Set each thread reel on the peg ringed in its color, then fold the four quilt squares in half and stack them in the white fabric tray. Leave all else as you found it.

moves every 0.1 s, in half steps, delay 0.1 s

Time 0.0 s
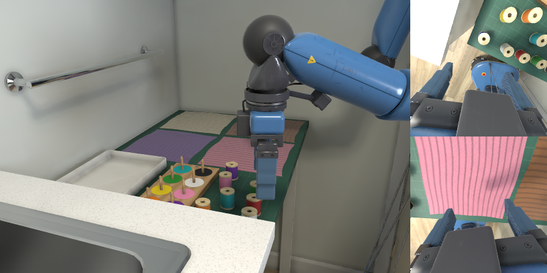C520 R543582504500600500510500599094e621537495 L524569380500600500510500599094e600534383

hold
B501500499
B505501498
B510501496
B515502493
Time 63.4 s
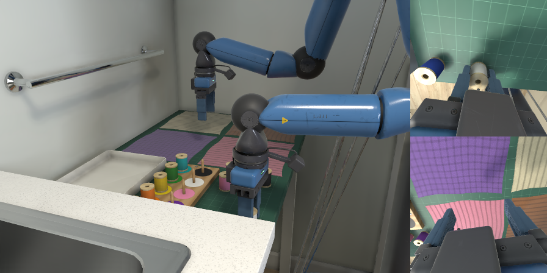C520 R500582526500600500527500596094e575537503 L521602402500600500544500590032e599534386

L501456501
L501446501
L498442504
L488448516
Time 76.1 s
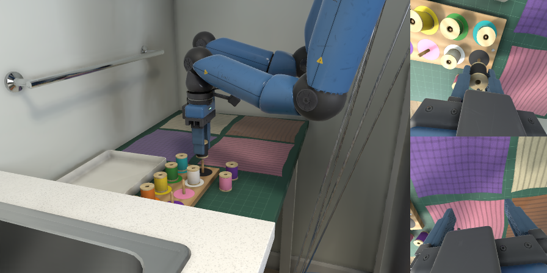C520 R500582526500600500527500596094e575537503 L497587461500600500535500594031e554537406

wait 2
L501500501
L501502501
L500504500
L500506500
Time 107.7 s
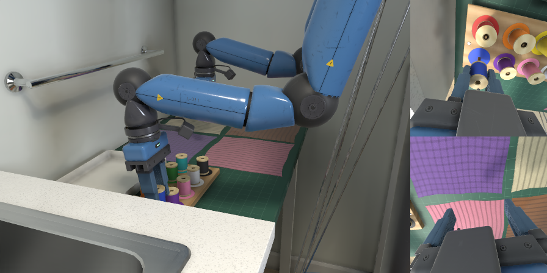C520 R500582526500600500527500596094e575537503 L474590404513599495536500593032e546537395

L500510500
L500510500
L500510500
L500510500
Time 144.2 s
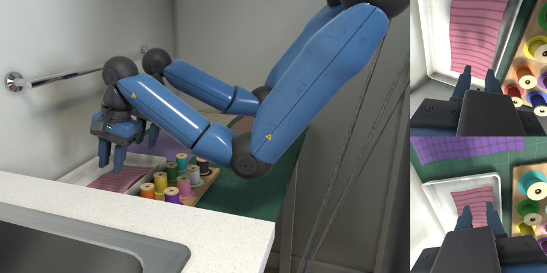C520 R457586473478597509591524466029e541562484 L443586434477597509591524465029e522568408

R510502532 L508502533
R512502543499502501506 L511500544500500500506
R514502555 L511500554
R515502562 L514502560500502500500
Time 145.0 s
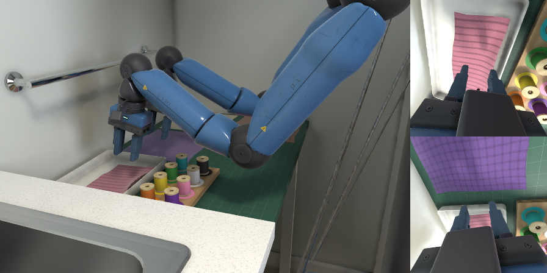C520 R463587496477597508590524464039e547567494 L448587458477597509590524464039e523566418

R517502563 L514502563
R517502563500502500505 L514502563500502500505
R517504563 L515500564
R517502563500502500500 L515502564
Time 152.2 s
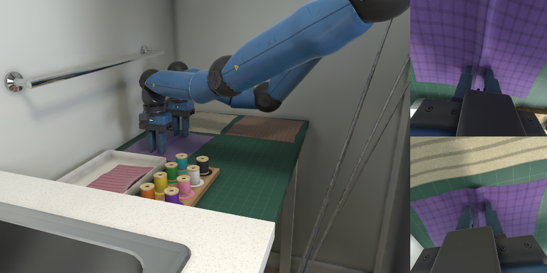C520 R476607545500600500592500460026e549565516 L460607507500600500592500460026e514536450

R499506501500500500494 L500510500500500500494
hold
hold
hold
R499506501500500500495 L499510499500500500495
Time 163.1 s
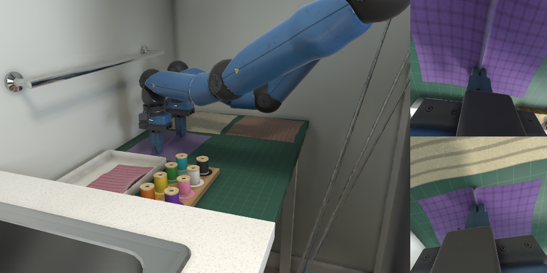C520 R476605545498600500592502460002e549566516 L459606507498600501592502461002e515540448

R501468499503500506500 L501468499503500506500
R500468500504500507500 L500468500502500509500
R499468501505500512500 L500468500502500511500
R500468500505500514500 L501468499504500513500
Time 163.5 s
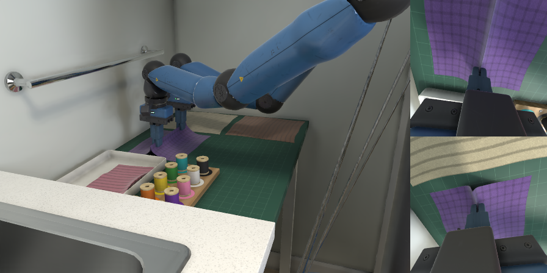C520 R476598545492600503591508460002e551567515 L459599507492600503592508461002e519545446

R500466500506500513500 L500466500505500514500
R501466501505500512500 L500466500506500513500
R500466500505500512500 L500466500505500512500
R500466500505500514500 L499468499504500513500
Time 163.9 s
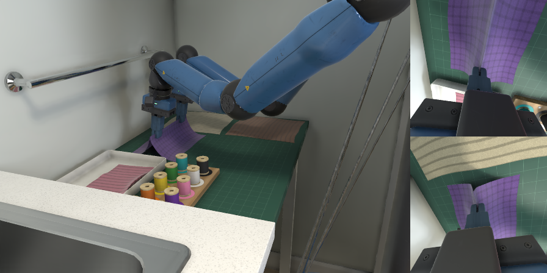C520 R476591545482598507590519461002e553568514 L460591507482598507590519462002e522550444

R499466501505500514500 L499466499504500513500
R497466500505500512500 L499466499504500513500
R496466498505498512500 L499466499505498512500
R493466498505498512500 L497466497505498512500
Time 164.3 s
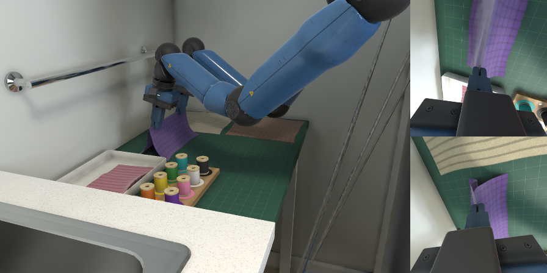C520 R475583545473596510588529462002e555569513 L459584507473596510588529462002e525553443

R492466500505498509500 L494466497504498510500
R490466501505498509500 L493466498504498510500
R490466498505498512500 L492466497505498512500
R490466498505498512500 L493468495505498512500
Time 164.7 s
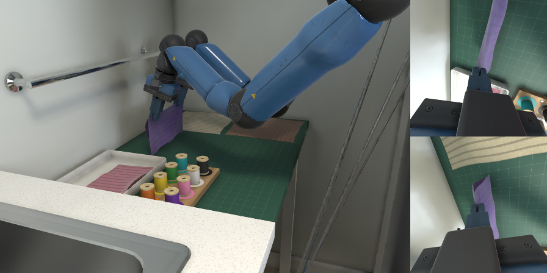C520 R473576545465593513586537465002e554569513 L458576506465593513586537465002e526554442

R490466498505498509500 L494468497504498510500
R490470498504498507500 L494470497504498507500
R493474498504498507500 L494474497504498507500
R494482500503498506500 L496482498503498506500
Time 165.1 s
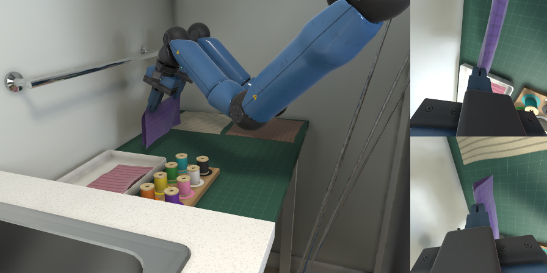C520 R471569544459590516584544467002e552568513 L457569506459590516584544468002e526554442

R497488500501498504500 L499488499501498504500
R497492500 L499492499
R500496500501500501500
hold
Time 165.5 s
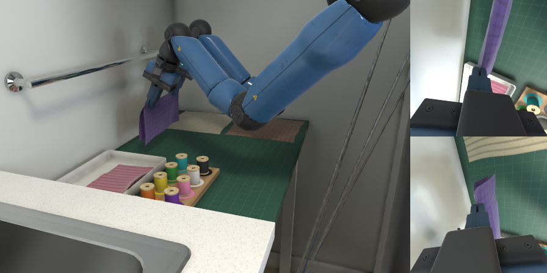C520 R471566544456588516583547469002e552568513 L456567505456588516583547469002e526554442

hold
R500500500
hold
hold
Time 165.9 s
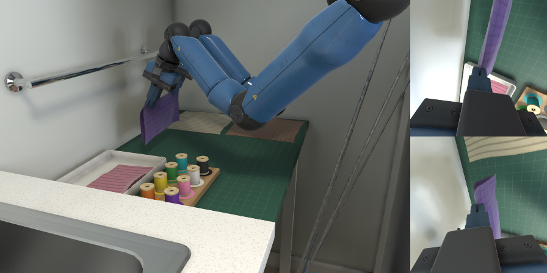C520 R471566544456588516583547469002e552568513 L456567505456589516583547469002e526554442

hold
hold
hold
hold
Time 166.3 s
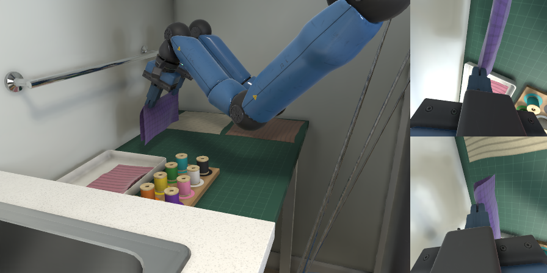C520 R471566544456588516583547469002e552568513 L456567505456589516583546469002e526554442

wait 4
R497498494 L496500493
R492498485 L492500485
R488500475 L488498475
R485500468 L485498468
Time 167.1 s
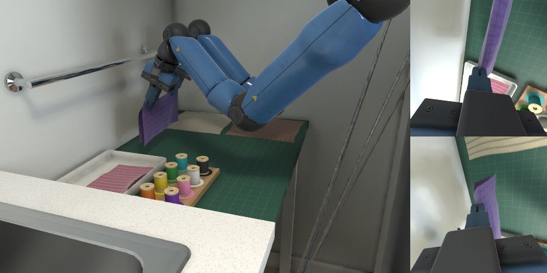C520 R469566541456588516583547469002e551568512 L455567502456589516583547469002e526555441

R479498459 L479498459
R477496454 L477498454
R475498452 L477498451
R477500454 L475498452
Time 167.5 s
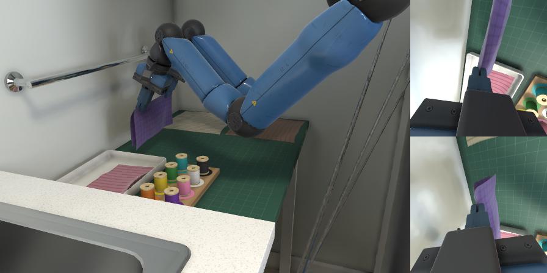C520 R464566531456588517583547469002e549567508 L450567493456589516583547469002e524557436

R478498452 L475498452
R475498452 L477498454
R475498452 L477498454
R477498454 L475498452
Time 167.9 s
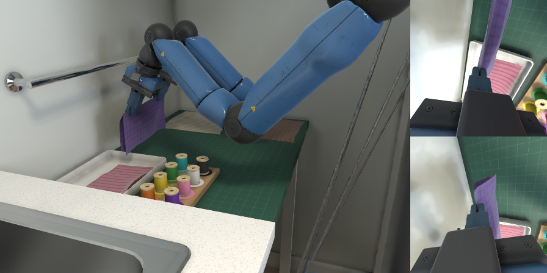C520 R459566521456588517583547469002e545565503 L444566482456589516583547469002e521559431

R477498454 L475498452
R475498452 L475498452
R477498451 L475498452
R478498452 L477498454
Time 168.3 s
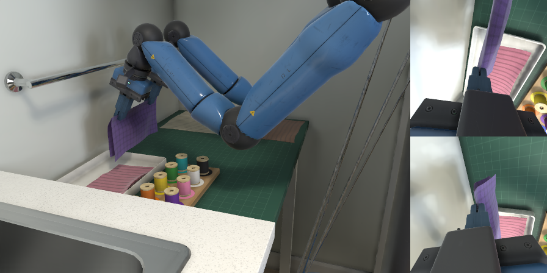C520 R453566510456588517583547469002e542563498 L439566472456589516583546469002e519560425

R477498454 L478498452
R475498452 L477498451
R475498452 L475498452501500501500
R475498452 L475498452
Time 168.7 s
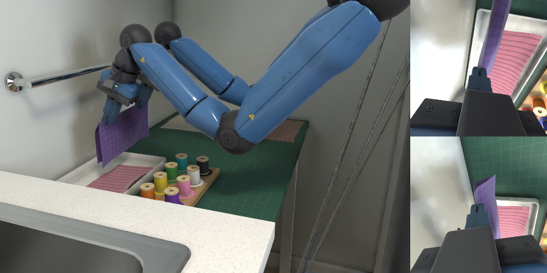C520 R448566500456588517583547469002e539560493 L434566461456588517583547469002e517560420

R478498452 L477498454
R478498452 L477498454
R475498452 L475498452
R474500453 L474500453
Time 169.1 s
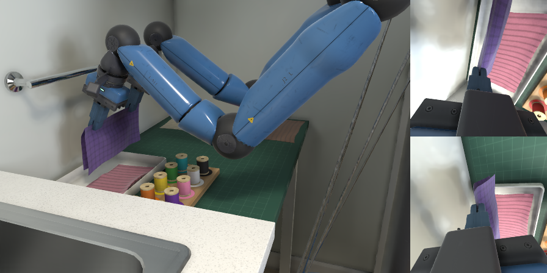C520 R443566489456588517583547469002e535557488 L428566450456588517583547469002e514560415

R471504456 L471502456
R469508460 L468506459
R466512463 L465512464
R463516468 L463516468
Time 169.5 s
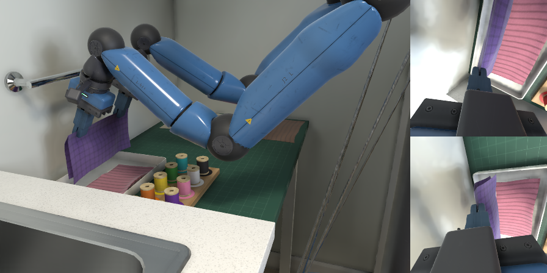C520 R436567480456588517583547469002e531552483 L421567441456588517583547469002e511559411

R466518477 L467518476
R471516483 L471518483
R478512490 L478514490
R485508495 L486508494
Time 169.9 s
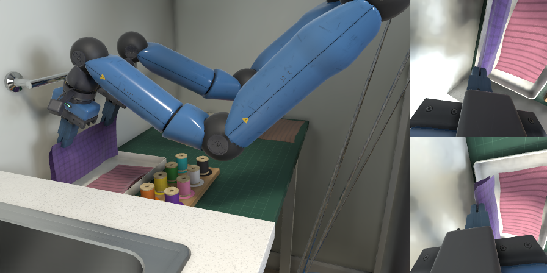C520 R429571476456588517583547469002e528548481 L415571437456588517583547469002e508557409

R494504497 L493502498
hold
R500498500
L501498499500502500500
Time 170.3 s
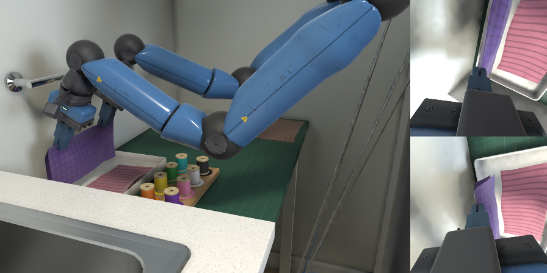C520 R428572475456588517583547469002e527547481 L414572437456588517583547469002e508557409

hold
hold
hold
hold
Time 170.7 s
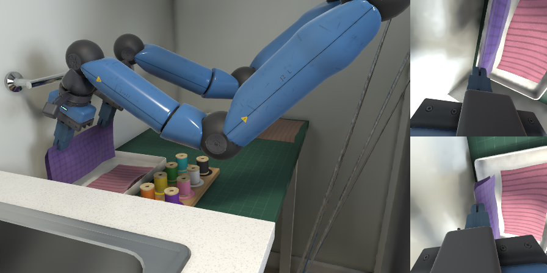C520 R428572475456588516583547469002e527547481 L414572437456588517582547468002e508557408

hold
hold
hold
R501504499 L500502500
R503508500500502500500 L503508500
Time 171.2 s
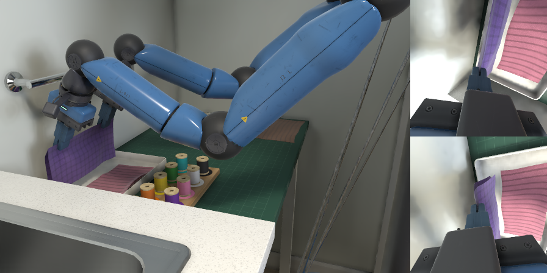C520 R428572475456588516583547469002e527547481 L414572437456588517582547468002e508557408

R503512500 L503512500
R504516499 L504516499
R507520496 L506520497
R510522496 L507522496
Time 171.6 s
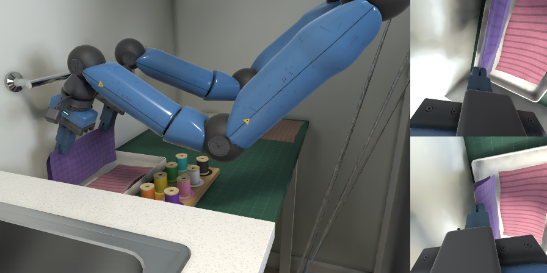C520 R429576475456588517582547468002e529549481 L414576436456588517582547468002e510559408

R513520496 L512520495
R514518495 L514520495
R516520494 L516520494
R517518492 L517518492
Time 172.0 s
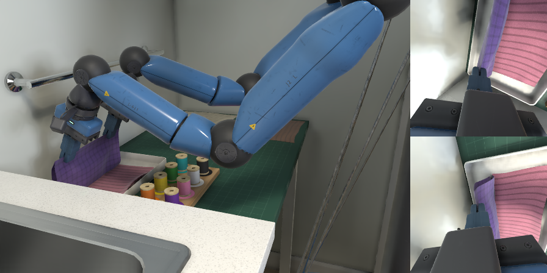C520 R432580474456588517582547468002e532552481 L417580435456588517582547468002e513562407

R517518492 L517516492
R517518495 L519518494500498500500
R517518495 L517518495
R519518494 L516518494
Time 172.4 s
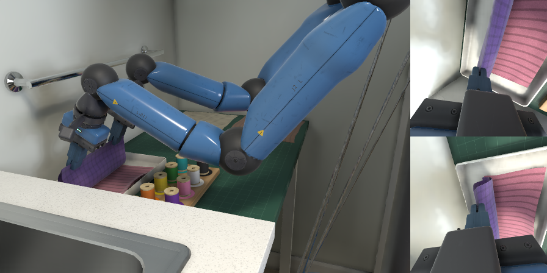C520 R436585472456588517582547468002e536556481 L421584434456588517583547469002e518565406

R516518494 L517518492499500499500
R516518494500500497500 L517518492
R517518492 L516518494
R517518492 L517520492
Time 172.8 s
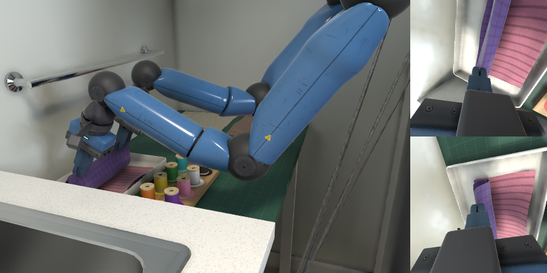C520 R439589471457589517583546468002e539559481 L425589432457589516583546469002e521568404

R517520492 L519518494
R516518494 L517518495
R517518495499500499500 L516518494499500499500
R519518494 L517520492
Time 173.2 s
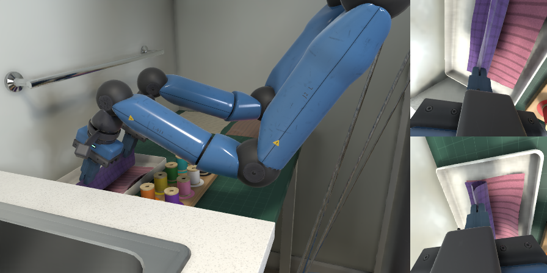C520 R443593469458589517583545468002e542562481 L429593431457589516583546469002e526571403

R517518492499500499500 L517520492500500497500
R517520492499500496500 L517518492499500496500
R517518492499500496500 L519518494497500494500
R519518494499500496500 L517518495499500496500
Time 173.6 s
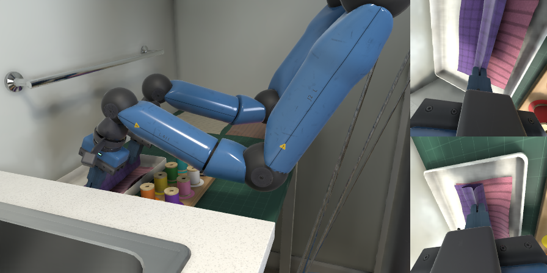C520 R447597468460590516584543468002e545564481 L433597429460590515585543468002e529572402

R519518494497500494500 L519518494499500496500
R520516493497500494500 L520516493497500494500
R520514493497500494500 L517514492496500493500
R517512492497500494500 L516510494497500494500
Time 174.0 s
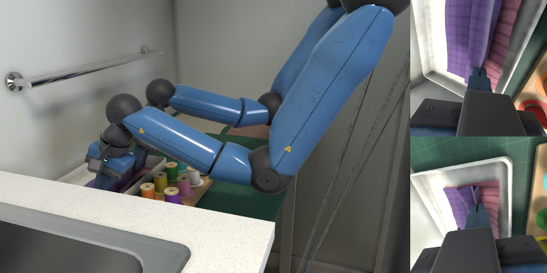C520 R451601466464592514586539467002e547565481 L436601428464592513586539467002e531573402

R512508495497500494500 L514508495499500496500
R509504498499500496500 L510504496499500496500
L504502499
hold
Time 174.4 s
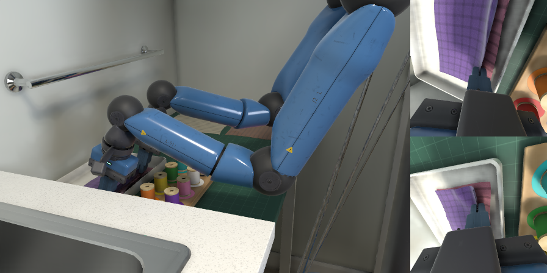C520 R453602466466593513587536467002e547565481 L439602427466593513587536467002e532574401

hold
hold
R504500499499500499500 L504498499
R507500499 L507498496499500499500
R509498498499500499500 L507498496500500497500
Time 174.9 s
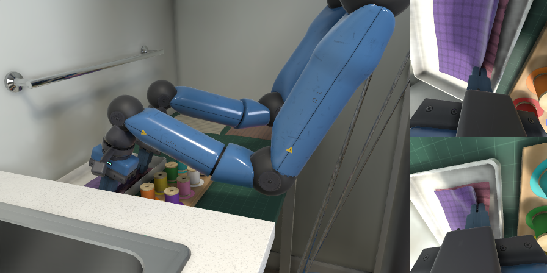C520 R454602465467594513587535466002e548566481 L439602427467594512587535467002e532574401

R507498496 L509498498500500497500
R504500499500500497500
hold
hold
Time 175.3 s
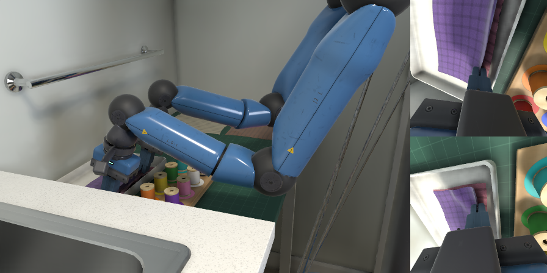C520 R455602465469594512588534466002e548566481 L440602427468594512588534467002e532574401

hold
R500498500500500500511 L500500500500500500511
hold
hold
hold
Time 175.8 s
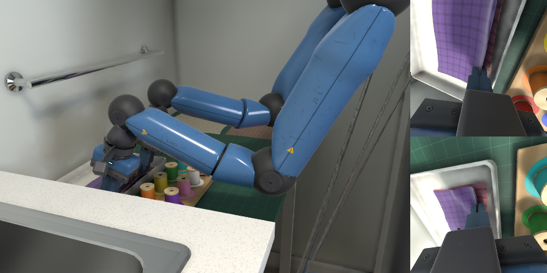C520 R455602465469594512588534466008e548565481 L440602427468594512588534467013e532574401

hold
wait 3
R501496499 L501494499
R501490499 L501488499
R503482500500498503500 L501482499
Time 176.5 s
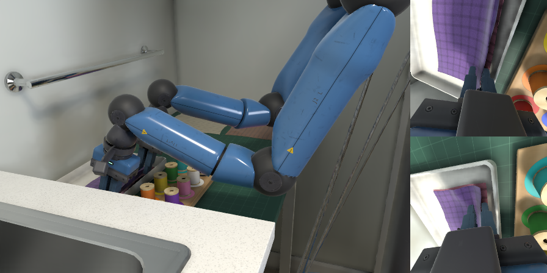C520 R455602465469594512588534466013e548565481 L440601426468594512588534467013e532574401

R503476500500498503503 L501478501500500500503
R503472503 L503472503
R503468506500500500507 L503468506500500500507
R502470511 L501468510499500499500
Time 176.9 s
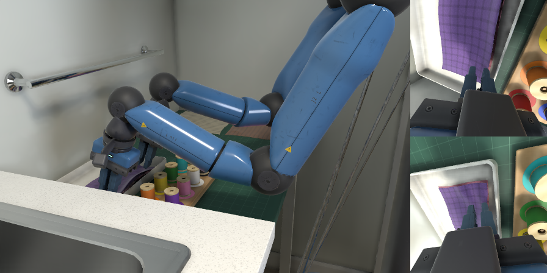C520 R456596465467594512588535467013e547565481 L441596427468594512588534467014e530573402

R502472517500500497512 L501470516497500497505
R500472521499500496500 L502474520
R500474521499500496504 L502474523500502497503
R500478518 L500478521500500497500
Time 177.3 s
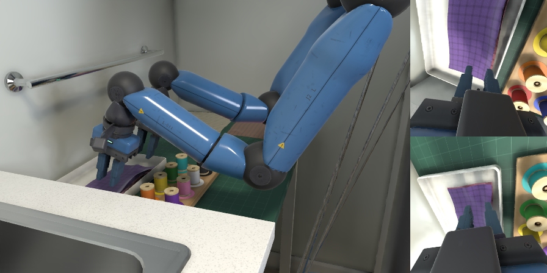C520 R456590469469594511588533467029e545564482 L441590430469595511588533466028e527571404

R501482516499500499500 L502482517
R502486511 L501486513499500499500
R501490510 L501490507
L500494503
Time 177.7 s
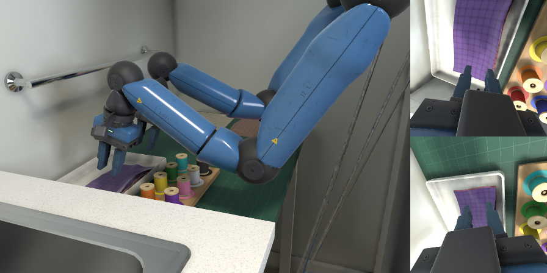C520 R456586472470595511589532467029e544564483 L441586434471595511589531466028e525569406

R500498500 L500498500500500500503
L500500500
hold
hold
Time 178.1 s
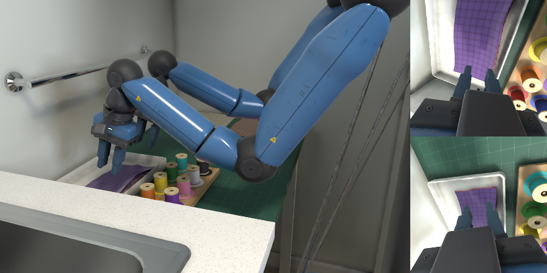C520 R456586473470595511589532467029e544564483 L441586434471595511589531466028e524569406

L500498500500500500503
hold
hold
hold
B500497496
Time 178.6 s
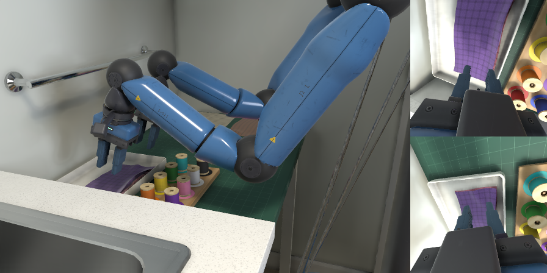C520 R456586473470595511589532467029e544564483 L441586434471595511589531466031e524569406

B501489484
B502479467
B502469452
B502461442
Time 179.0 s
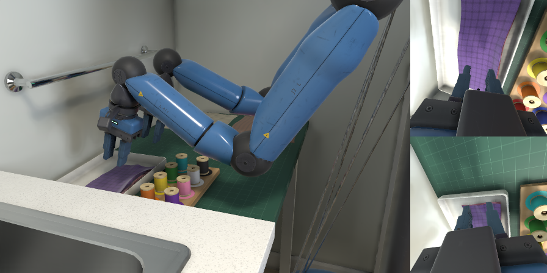C520 R461586494471595514585532459029e550564497 L443586457472595514585531458031e523569422

L504498507 B502458437
B502458437
B501463442
B501470453
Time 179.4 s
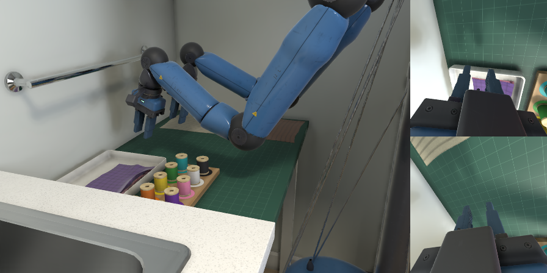C520 R479586538474595518576531443029e567564523 L455586505475595518576531443031e527569455

B501480468
R497498494501500499500 B501491485
hold
hold
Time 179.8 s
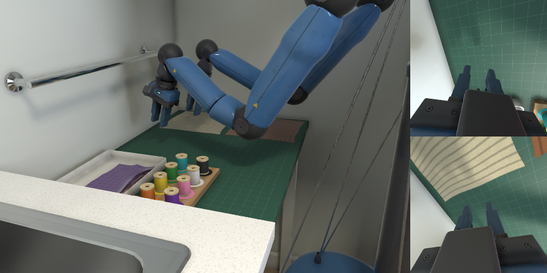C520 R487586550476595520572531439029e573563530 L460586519476595519572531438031e529569465

hold
hold
hold
R502500509500498500503 L504500507500498500500
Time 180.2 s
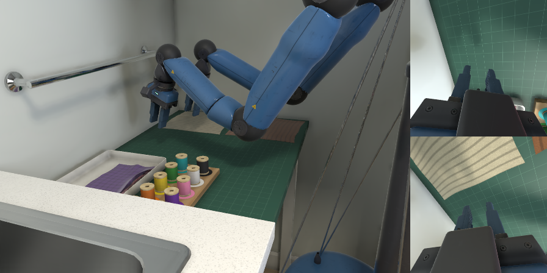C520 R486586550476595520573531439029e573563530 L460586518476595520572531438031e529569464

R502502514499498499504 L507502510499498499503
R505504523497496497500 L512504519497496497500
R507504531497494497506 L516504529497494497505
R509506543496492496500 L521506538497492497500
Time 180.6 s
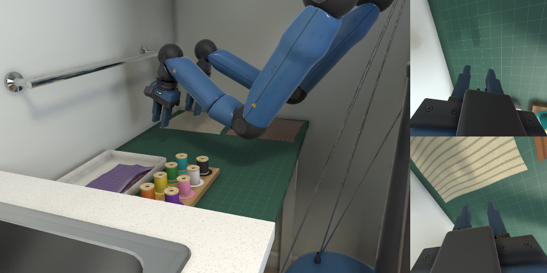C520 R487587555477596518575529441036e573563533 L462587523477596518575529440033e529568467

R510508550496490496503 L523506541496490496505
R512506552496490496500 L523506541497490494500
R510506550497492494500 L522506542497490494503
R510508550497492494500 L525508542496490496500
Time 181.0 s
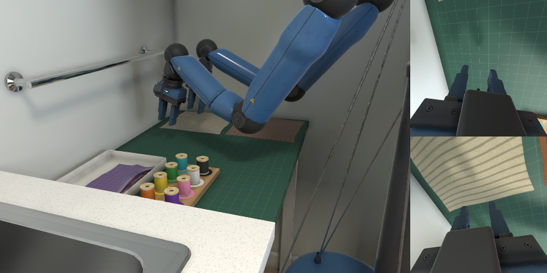C520 R489588566480597514580525445039e573562539 L467588532480597513580524446041e529566473

R513508550496490496505 L525508542496492496500
R513506550496490496500 L525508542497492494500
R510506550496490496503 L523506544497490494505
R510506550497490494500 L522506542496490496500
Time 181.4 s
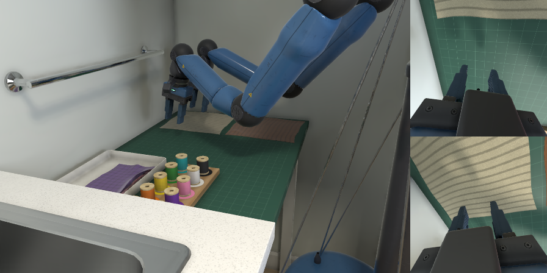C520 R492590577482598509585520451047e572560545 L472590542483598509585519451046e530563479

R510508550497492494503 L521508541496490496504
R512510549495490494500 L523510541496490493500
R512512549495490494500 L523512541496490493500
R512516549496492493500 L522516542496492493500
